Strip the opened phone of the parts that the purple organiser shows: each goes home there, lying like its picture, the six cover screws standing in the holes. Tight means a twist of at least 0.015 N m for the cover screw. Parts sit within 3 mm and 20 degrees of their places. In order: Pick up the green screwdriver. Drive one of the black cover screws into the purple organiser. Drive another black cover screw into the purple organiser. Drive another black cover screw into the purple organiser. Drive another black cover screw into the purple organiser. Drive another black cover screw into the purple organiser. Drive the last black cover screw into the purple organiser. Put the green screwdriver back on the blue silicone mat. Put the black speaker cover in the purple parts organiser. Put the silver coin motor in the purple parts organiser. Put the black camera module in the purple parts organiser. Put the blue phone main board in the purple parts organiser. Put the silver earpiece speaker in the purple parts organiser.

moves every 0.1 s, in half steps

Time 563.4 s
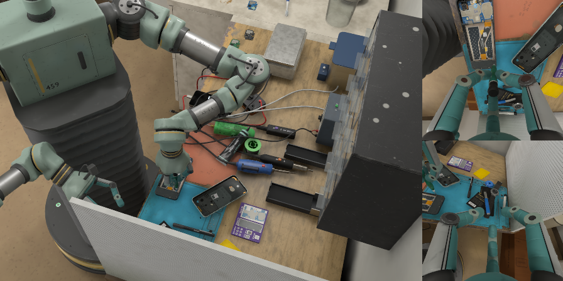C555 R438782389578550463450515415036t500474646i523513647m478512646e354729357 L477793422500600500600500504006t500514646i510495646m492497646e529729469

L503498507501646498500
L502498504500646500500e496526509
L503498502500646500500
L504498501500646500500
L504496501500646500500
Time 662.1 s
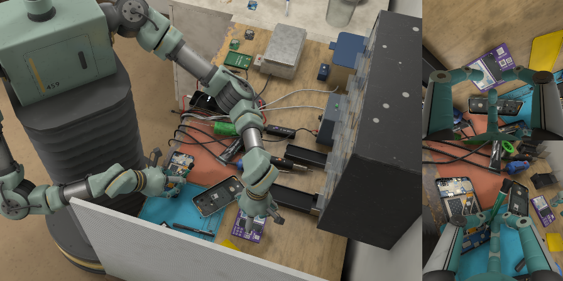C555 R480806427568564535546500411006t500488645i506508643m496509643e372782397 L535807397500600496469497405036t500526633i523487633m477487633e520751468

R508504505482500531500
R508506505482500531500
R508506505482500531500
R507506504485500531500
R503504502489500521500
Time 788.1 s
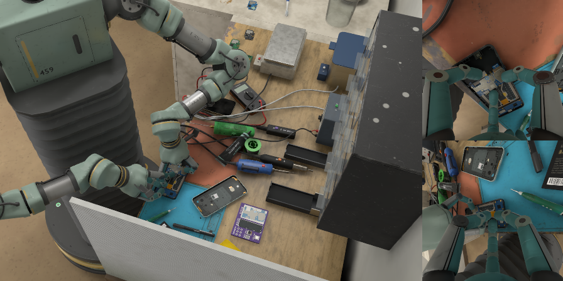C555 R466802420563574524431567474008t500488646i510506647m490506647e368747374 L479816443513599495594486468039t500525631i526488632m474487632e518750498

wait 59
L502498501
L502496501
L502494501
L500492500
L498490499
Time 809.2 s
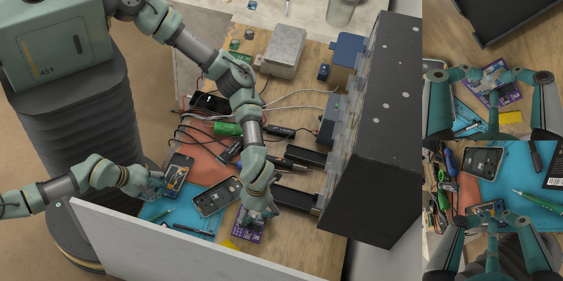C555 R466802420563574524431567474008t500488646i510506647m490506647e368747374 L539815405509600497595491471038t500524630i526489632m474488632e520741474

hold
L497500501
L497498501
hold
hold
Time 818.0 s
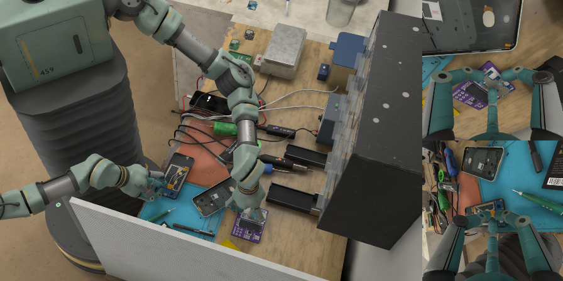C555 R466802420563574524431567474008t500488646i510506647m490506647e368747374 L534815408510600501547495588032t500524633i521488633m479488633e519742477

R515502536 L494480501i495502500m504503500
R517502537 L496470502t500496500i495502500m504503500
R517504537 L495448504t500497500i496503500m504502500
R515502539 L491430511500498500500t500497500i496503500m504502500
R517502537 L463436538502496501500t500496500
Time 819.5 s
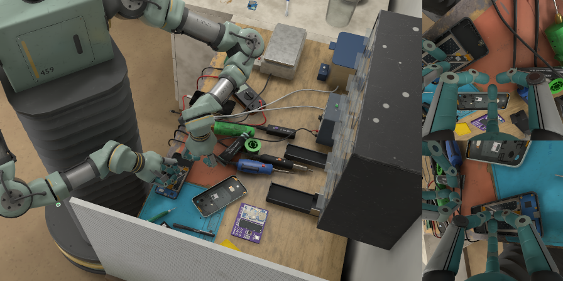C555 R475810436563574524431567474008t500488646i510506647m490506647e378757386 L496804449504599509534490594014t500515633i513492632m487492633e527737504

R497514501 L417534551
R497512501 L442536531
R497510501 L467534517
R497510501 L488522507
R499510502
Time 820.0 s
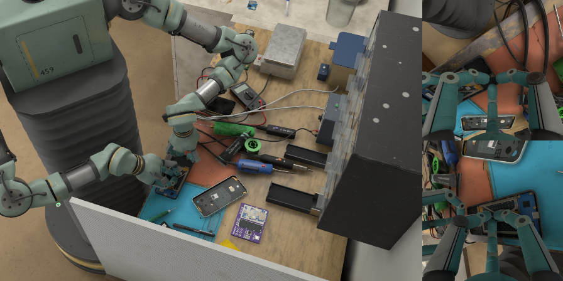C555 R475812436563574524431567474007t500488646i510505646m490504646e378758387 L484811456503599510532490594014t500515633i513492632m487492633e523743506

R499512502
R499512502i501503501m499503501
R497512501i502504502m498504502 L499498502
Ri502506502m498506502
Ri503507503m497507503
Ri503508503m497508503
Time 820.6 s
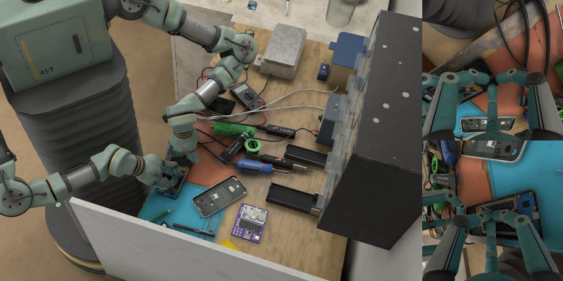C555 R475813436563574524431568474004t500488646i509502645m491502645e378758387 L484812456503599510532490594014t500515633i513492632m487492633e523743507

Ri503509504m497509504
Ri504510504m496510504
Ri504511504m496511504
Rm496511504 L498498499
Ri505512504m495512504
Rm495512504
Ri506513504m494513504 L498498499
R496512499i506513505
Rm494513504
Ri507513505m493513505
Ri507513505m493514505
Ri508513505
Ri508514505
Rm492514505
R494514498498500503500i509514506
Rm492515506 L500502500500502500500
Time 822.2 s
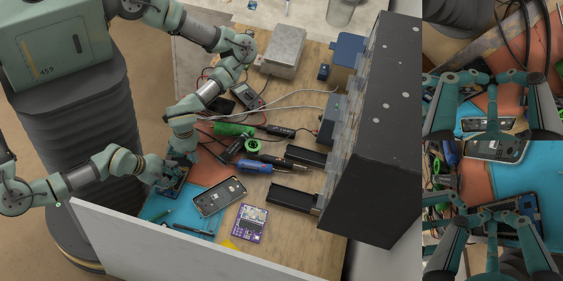C555 R475813436564573524432568474005t500488646i509505645m491505646e378758387 L484812456503599510532490594014t500515633i513492632m487492633e523743506

Ri510514506 L503510502500504500500
Ri510514506m491515506 L504516501
L503516502
Ri511514505m490515505 L501512498
Ri511514505 L500510500
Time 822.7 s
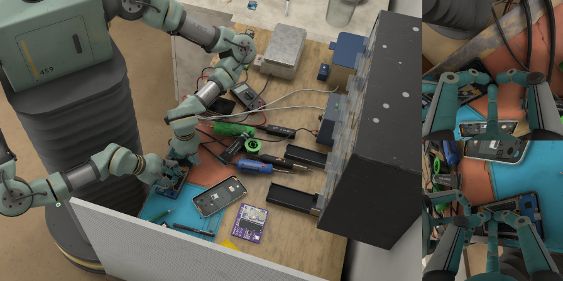C555 R475812436564573524432568474006t500488646i509506646m491506646e378758387 L485815456503599510534490593014t500515633i513492632m487492633e522744507

Rm489515505 L498508499
Ri512514506 L499508502
L497506501
Rm488515505
Ri513514506
Ri513515506m488515506
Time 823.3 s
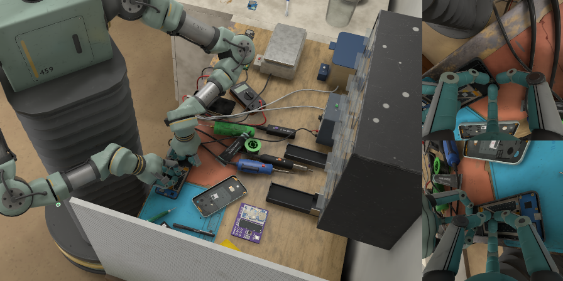C555 R475812436564573524432568474007t500488646i509506646m491506646e378758387 L485816455503600509534490594013t500515633i513492632m488493632e521745507

Rm488515506 Lm499499502
Ri514515506
Rm487515506
Lm498498502
Ri515515506
Lm498498503
Ri515515507
Rm487515506 L498502503499502497500
Rm486515507 L499500504495502492500
L498498506493502486500m498497503
Ri515515506 L498498506491500485500
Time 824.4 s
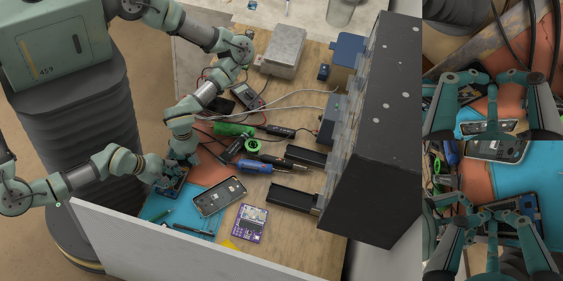C555 R475812436564573524432568474008t500488646i510506647m490506647e378758387 L485816456509599506534491593014t500515633i513492632m487492634e521745508

R494518498 L498500503491500485500
L499502502
L499504502496500495500i500501500m499500500
hold
Li501501501m499500500
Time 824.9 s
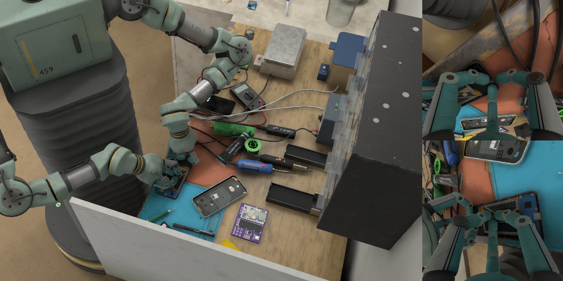C555 R475812436564573524432568474008t500488646i511506647m490506647e378758387 L485816456514599502534494594014t500515633i512492632m486492633e520747509

Rm486514506 Lm500500499
Li502501502
Lm501501499
Ri514514505 Li502501502
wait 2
Li503501503
hold
Ri512514505m486514505 Lt500495500i498503502m505503500
Li497503501
L501502503t500495500i497503501
Ri512514506 Lt500495500i496503500
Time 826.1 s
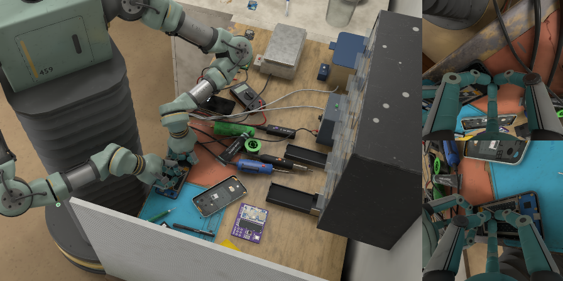C555 R475812436564573524432568474009t500488646i511506647m489506646e378758387 L485816455514599502534494594007t500510633i510493633m490493634e520747509

Lt500500499i496503500m501501499
Ri511514506 Lt500500499i496503500
Lt500498499i499502499m503502498
Lt500495497i496504496m507504495
Lt500495498
Ri511515505
hold
Rm488514505
Ri510515505
Rm489514505
Rm489514506
hold
Rm490514506
hold
Ri509515505
hold
Rm490514505 L501500503
L501498503
Ri508515504
L501496503
Ri507514504 L501494503t500497499i495505496m507505495
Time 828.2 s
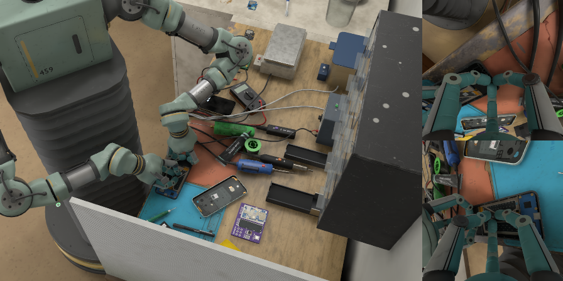C555 R475812436564573524432568474009t500488646i512506647m489506647e378758387 L485816456514599502534493594006t500509632i509493633m490493634e520747509

hold
Rm491514505
Lt500497498i494506495m507506494
Ri506514504 Lt500496497i493506494m508506493
Li492507493m509507492
Lt500495497i491507493
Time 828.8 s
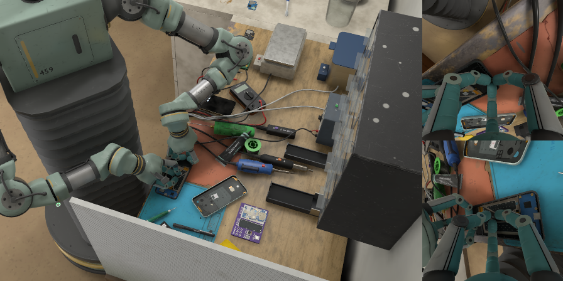C555 R475812436564573525432568474009t500488646i512506647m489506647e378758387 L485816456514599502534493594006t500509633i509493633m490493634e520747509

Lt500495496i491508492m510508491
Ri505514504 Lt500494496i490508491m511508491
Lm512508490
Lt500493495i489509490m512509489
Rm492514504 Lt500492495i488509490m513509489
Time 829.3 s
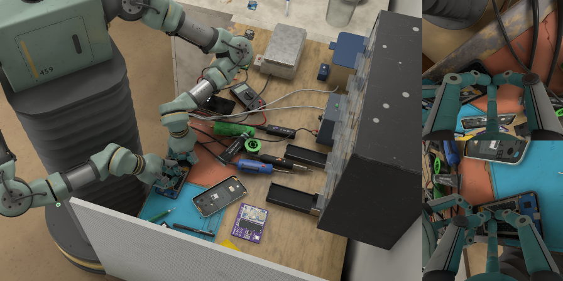C555 R475812436564573524432568474009t500488646i511506647m489506647e378758387 L485816456514599502534493594006t500509633i509493633m490493634e520747509

L501496503t500492494i487509489m514509488
Ri504514503
L501494503t500491493i486510488m515510487
Lt500490493i485510487m516510486
Rm493514504 L499492502
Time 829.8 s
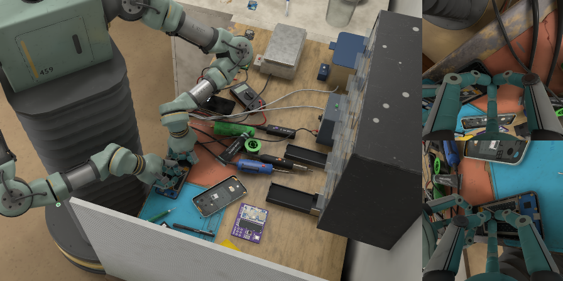C555 R475812436564573524432568474009t500488646i511506647m488506647e378758387 L485815456514599502534493594006t500509634i509493633m490493634e520747509

hold
hold
Ri503514504m494513505
Lt500490491
hold
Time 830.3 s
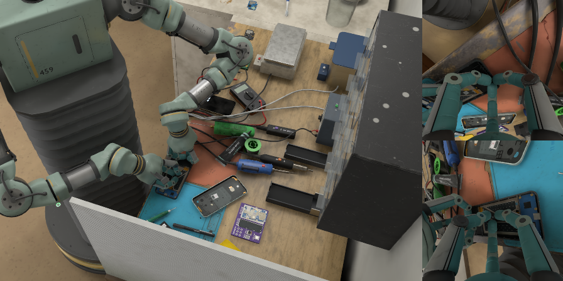C555 R475812436564573524432568474009t500488646i511506647m489506647e378758387 L485815456514599502534493594000t500508633i506496630m494496630e520746509

Lt500489491i489507491m512507490
Ri503514503m494513504 Lt500490493m512507491
L500498500
Rm495513504 Lt500491494i490506492m511506492
Ri502514503 Lt500496497i496504497m505503496
Lt500499500i500501501m501500500
Ri502514502 Lt500500499m500501500
Lt500501499i502500500m499500500
Rm496513503 Lt500505499i505498500m496498500
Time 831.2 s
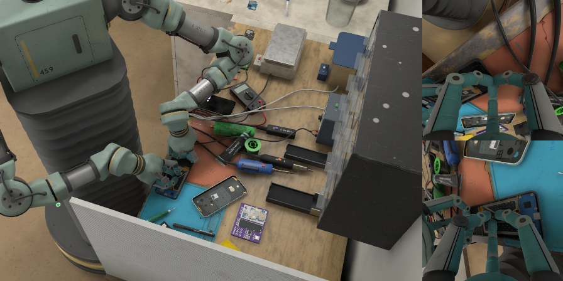C555 R475812436564573524432568474009t500488646i511506647m489506647e378758387 L485815456514599502534493594001t500509633i507496631m493496632e520746509

Lt500507500i507497501m494496501
Lm494496501
Ri501514502
Li502499501
Li500499500m500500501
Ri500513503 Lm501500500
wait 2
Rm497513504
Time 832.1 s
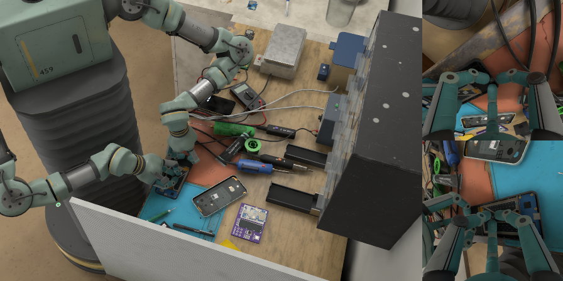C555 R475812436564573524432568474009t500488646i511506647m489506647e378758387 L485815456514599502534493594014t500515633i513493632m487492633e520746509

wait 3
Ri500513502m498513503
L500498500506500502500
Ri499513502 L503500499517498504500
L503500499526498505500
L501500498
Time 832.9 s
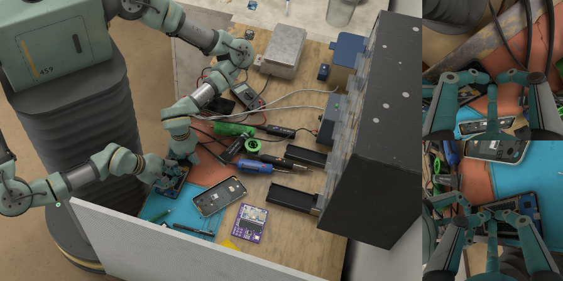C555 R475812436564573524432568473009t500488646i511506647m489506647e378758387 L486815456512599512533485593014t500515633i513493632m487492633e521746505

L498500499
L500502500
Rm499513503 L499502502
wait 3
Li501500501
Rm499513502
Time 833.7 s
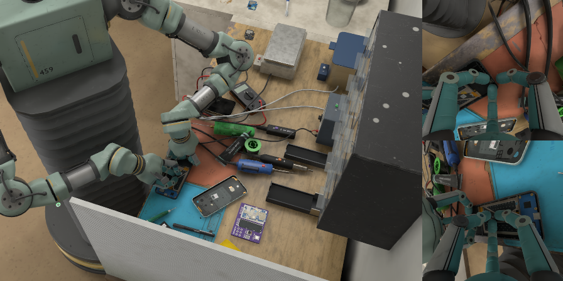C555 R475812436564573524432568474009t500488646i510506647m489506647e378758387 L486816456512598514533483593014t500515633i513493632m487492633e520746503

L501500503
Li501500502
hold
hold
Ri499512502m500513502
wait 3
Ri501512502
Rm500513502 L500502500i502500502
hold
Ri501512503m501513503 L499504502
hold
Ri502512503 Li502499503
L501502503i502498503
Li503498503
Rm499513503
Lt500495500i497501502m504503500
Li497502501
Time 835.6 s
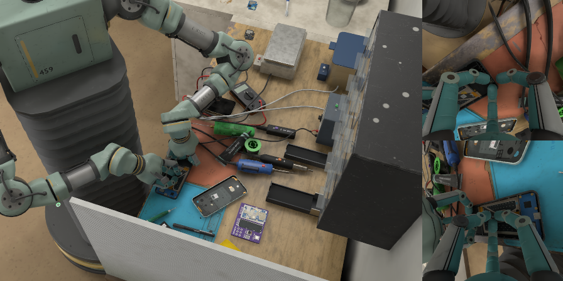C555 R475812436564573524432568474007t500488646i510506647m490506647e378758387 L485816456511598514533483593013t500515633i512493632m488492633e520746503

Lt500495500i496502501m504503500
Lt500495500i500500501m500500499
Ri503512502 Lt500495500m500500499
Rm498513502 Lt500495500i501499500
Lt500500499i498501499m503501498
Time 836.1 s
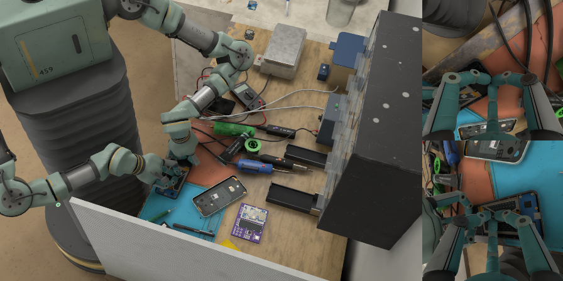C555 R475812436564573525432568474007t500488646i510506646m491506647e378758387 L485816456511598514533483593005t500506632i511494632m489494633e520746503

Ri502512503 Lt500499498i495503497m506504496
Lt500497497i491505495m509506494
Ri503512504 Lt500496497i490505494m510506493
Rm498513503
hold
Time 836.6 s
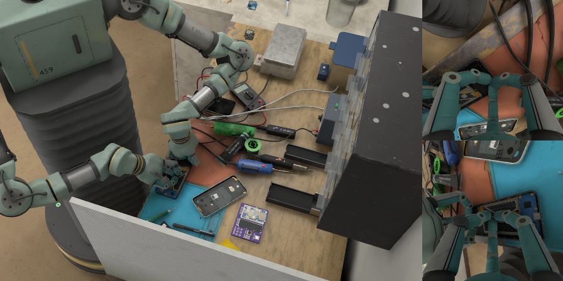C555 R475812436564573524432568474007t500488646i509506646m490506646e378758387 L485816456512598514533483593003t500504630i511495632m489495632e520747503

Rm497513503
Ri504512504
hold
Lt500499499i491504495m509504494
Rm497513504 Lt500503502i496501499m504501498
Ri505512505 Li497500499
hold
Lt500499499i494502497m507503496
Ri506512504 Lt500496497i490505494m510505493
hold
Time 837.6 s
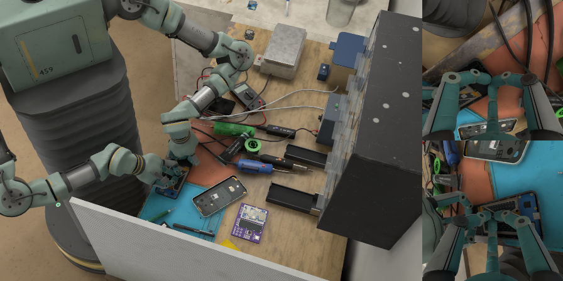C555 R475812436564573524432568474007t500488646i509506647m490506647e378758387 L485816456512598514533483593004t500505630i511495632m489494633e520747503

hold
Ri507512504m497514503 L501502503
hold
hold
Ri507512504 L501500503
Ri508512504m496514503 Lt500500499i493502496m508503495
Lt500503502i497500499m504500498
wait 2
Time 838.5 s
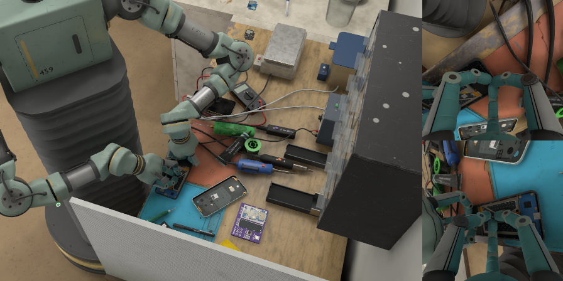C555 R475812436564573524432568474007t500488646i510506646m490506646e378758387 L485816455512598514533483593003t500505630i511495632m489495632e520747503

Lt500498499i493502497m507503496
Ri508512505 Lt500496497i490504494m510505493
Rm495514504
hold
Ri509512505
L501500503
L500500500
hold
